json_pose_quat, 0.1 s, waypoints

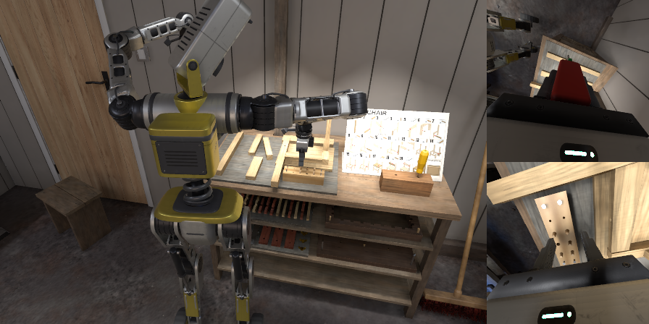R 362 -367 865, 0 0 -100, 99 -14 0, 49. L 479 114 1225, -1 -2 -100, 100 1 -1, 42. Base. Camera -858 -283 1620, 84 12 -53, 12 -99 -4
{"right": {"position": [0.362, -0.367, 0.865], "rotation": [0.001, -0.755, -0.656, -0.001], "gripper": 0.049}, "left": {"position": [0.479, 0.114, 1.225], "rotation": [0.004, 0.702, 0.712, -0.008], "gripper": 0.042}, "base": [0.000, 0.000, 0.000]}

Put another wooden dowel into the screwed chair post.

{"right": {"position": [0.364, -0.365, 0.865], "rotation": [-0.001, -0.754, -0.657, 0.001]}, "left": {"position": [0.479, 0.116, 1.226], "rotation": [0.006, 0.703, 0.711, -0.005], "gripper": 0.032}}
